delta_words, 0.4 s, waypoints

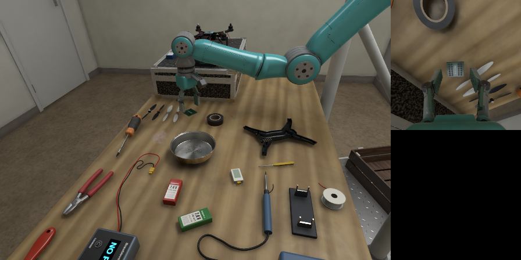R -53 453 834, 1 100 -1, -78 0 -63, 61. Camera 488, -4 56 82, 100 7 0

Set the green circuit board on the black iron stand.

R down 22 away 2 tipaway 0
